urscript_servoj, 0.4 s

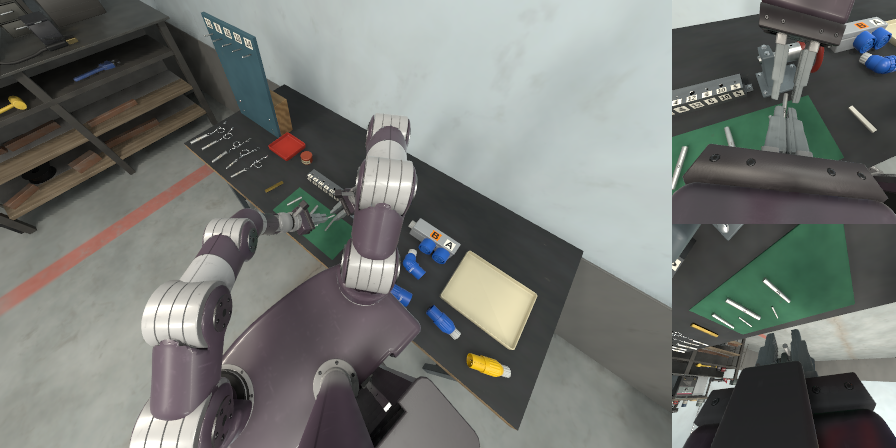R joints 50 41 47 82 59 40 -3, 354 -347 902, 31 50 -81, -94 28 -19, 22. L joints -41 63 37 51 99 47 22, 368 -293 914, -15 -83 -54, -94 28 -17, 5. Torso joints 827. Camera -7 -45 1685, 37 -31 -88, -64 -77 0
servoj([0.8742, 0.7076, 0.8156, 1.4288, 1.0344, 0.7043, -0.0460]) # right
rq_move(195) # right
servoj([-0.7141, 1.1060, 0.6464, 0.8936, 1.7315, 0.8226, 0.3899]) # left
rq_move(242) # left
set_torso([0.827])

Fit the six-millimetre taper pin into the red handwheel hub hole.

servoj([0.8738, 0.7101, 0.8131, 1.4274, 1.0314, 0.7055, -0.0420]) # right
rq_move(255) # right
rq_move(255) # left
